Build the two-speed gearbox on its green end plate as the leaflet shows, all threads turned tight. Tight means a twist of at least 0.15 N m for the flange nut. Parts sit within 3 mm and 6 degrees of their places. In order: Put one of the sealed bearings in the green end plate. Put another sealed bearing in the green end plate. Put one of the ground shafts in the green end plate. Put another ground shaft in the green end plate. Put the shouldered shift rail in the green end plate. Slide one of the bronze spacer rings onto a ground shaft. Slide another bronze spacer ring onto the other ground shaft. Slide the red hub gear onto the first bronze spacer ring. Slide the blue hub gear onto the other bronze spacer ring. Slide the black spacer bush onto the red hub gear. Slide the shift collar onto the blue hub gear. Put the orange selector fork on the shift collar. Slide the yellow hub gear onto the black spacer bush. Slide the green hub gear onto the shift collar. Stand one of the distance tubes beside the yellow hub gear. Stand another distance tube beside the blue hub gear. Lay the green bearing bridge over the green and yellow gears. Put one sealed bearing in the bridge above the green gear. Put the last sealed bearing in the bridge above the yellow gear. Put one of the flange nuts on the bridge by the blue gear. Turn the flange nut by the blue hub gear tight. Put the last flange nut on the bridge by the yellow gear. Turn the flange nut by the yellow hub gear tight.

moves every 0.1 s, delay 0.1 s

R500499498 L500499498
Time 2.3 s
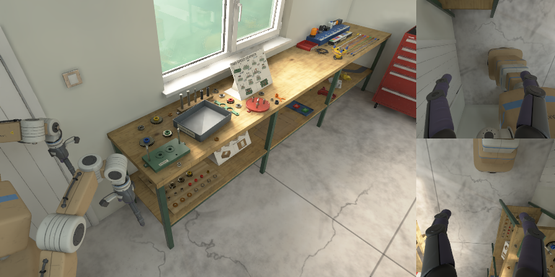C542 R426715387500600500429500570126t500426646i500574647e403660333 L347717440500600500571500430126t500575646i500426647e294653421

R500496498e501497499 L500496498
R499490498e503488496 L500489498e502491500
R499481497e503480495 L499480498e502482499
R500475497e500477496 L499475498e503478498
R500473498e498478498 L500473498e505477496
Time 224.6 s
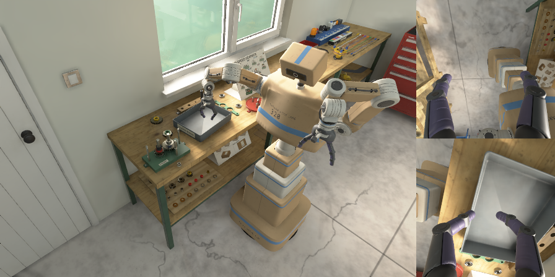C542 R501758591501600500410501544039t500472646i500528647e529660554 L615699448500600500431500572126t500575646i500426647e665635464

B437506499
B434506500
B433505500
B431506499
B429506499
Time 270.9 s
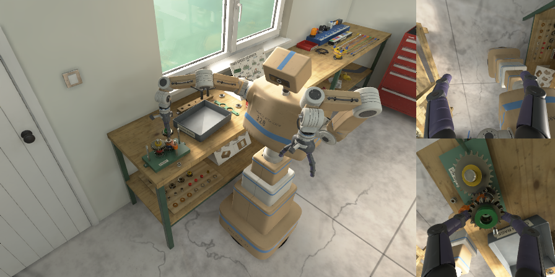C542 R439749541501600501467499594055t500465645i500536646e494667548 L588699431500600500432500574126t500575646i500426647e642635447

R502512501
R502515501
R502515501
R502511500
R502509500
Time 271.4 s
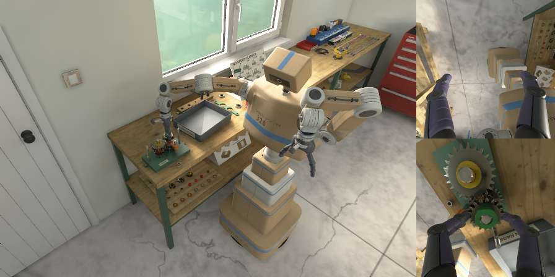C542 R439757541500600501467500595055t500465645i500536646e493671546 L588699431500600500432500574126t500575646i500426647e641635447

R502507501
R501505501
R501502500
R502500500
R502498501
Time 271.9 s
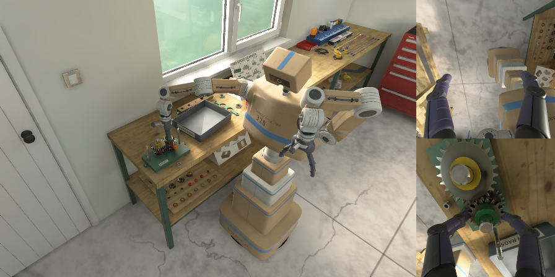C542 R439762541500600501467500594055t500465645i500536646e493674545 L588699431500600500432500574126t500575646i500426647e641635447

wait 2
R501499500t500536487
Rt500526493i500460486
R502499501t500505499i500487498
Rt500490501i500508501
Rt500488500i500511500
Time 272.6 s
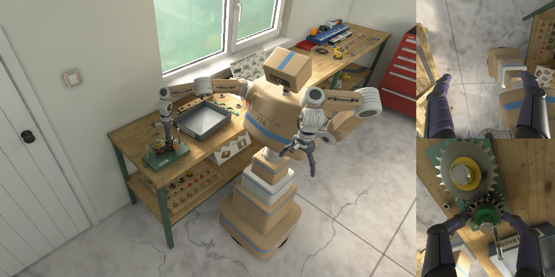C542 R439762541500600501467499595056t500464645i500536646e493675545 L588699431500600500432500574126t500575646i500426647e641635447

Rt500488500i500512500
Rt500494500
Rt500499500i500502500
Rt500502500
hold
Ri500499500
Ri500499500
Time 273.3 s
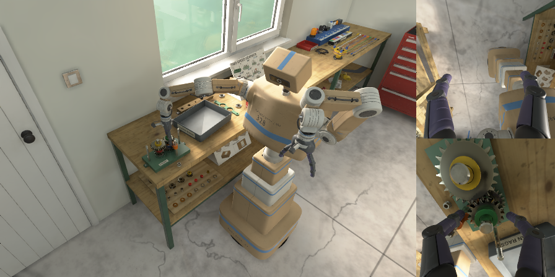C542 R439762541500600501467500594078t500453646i500547647e493675544 L588699431500600500432500574126t500575646i500426647e641635447

hold
R501497500t500505500i500494500
R501490500t500511500i500488500
R502481501i500488500
R502472501t500511500i500488500
R502466502t500511500i500488500
R504469508t500504500i500494499
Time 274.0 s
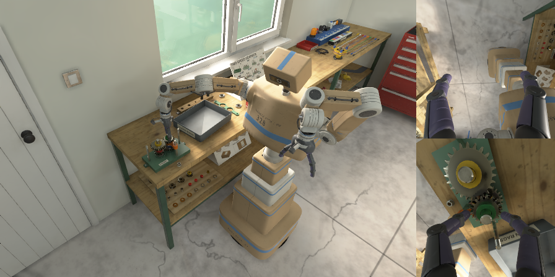C542 R439755541500600500467500594055t500464646i500535647e494670546 L588699431500600500432500574126t500575646i500426647e641635447

R507477515500501500500t500515496i500477493
R510488526500502500500t500504500i500494499
R513494537500503500500t500516496i500478493e506490501
R515498544500503500500t500496502i500508503e505491502
R517499549500503500500
